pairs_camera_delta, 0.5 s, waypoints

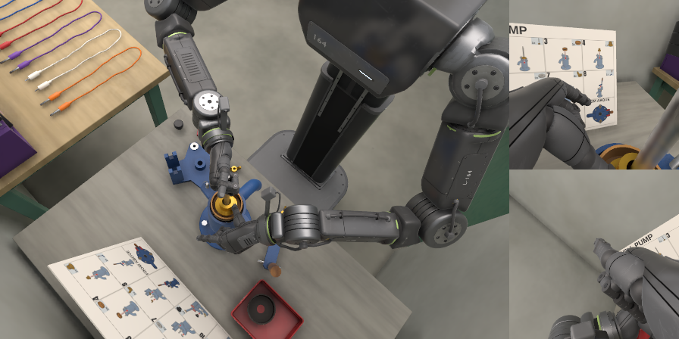R -7 43 620, 81 56 -17, -57 73 -37, 0, tips 46 84 66, 19 38 45, 4 38 44, -11 36 40, -24 32 46. L -85 119 749, -60 -24 77, 69 -65 33, 65, tips 9 15 101, 12 -89 104, 5 -36 62, -8 -34 56, -18 -33 50. Base. Camera 962, 9 -38 -92

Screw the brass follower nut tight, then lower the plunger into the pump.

R: position x=+1 y=-1 z=+0 rotation rx=+1.2 ry=-0.4 rz=+0.3 thumb thumb_x=+0 thumb_y=+0 thumb_z=+0 index index_x=+0 index_y=+4 index_z=+1 middle middle_x=+0 middle_y=+4 middle_z=+0 ring ring_x=+0 ring_y=+2 ring_z=-2 little little_x=+0 little_y=+0 little_z=-2 | L: position x=-21 y=+0 z=-2 rotation rx=+0.0 ry=-0.2 rz=-0.2 grip=-14 thumb thumb_x=+7 thumb_y=-13 thumb_z=+5 index index_x=+0 index_y=+0 index_z=+0 middle middle_x=+0 middle_y=+0 middle_z=+0 little little_x=+0 little_y=+0 little_z=+0 | base forward=+0 left=+0 turn_left=+0.0
